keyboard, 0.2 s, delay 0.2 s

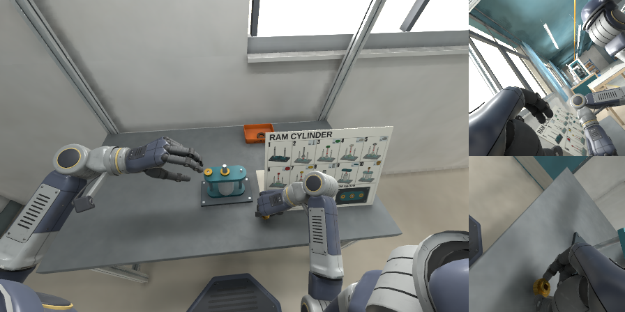R 113 618 248, -1 99 14, -100 0 -9, 12, tips 15 29 124, 15 67 125, 6 44 66, -10 40 59, -21 39 53. L -103 355 247, 76 64 7, -64 77 -6, 42, tips 15 -19 124, 24 -76 125, 6 -75 125, -10 -40 66, -21 -39 60. Base. Head -5 50. Camera 649, 0 77 64, 100 0 0

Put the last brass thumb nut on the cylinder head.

R> r3 x12
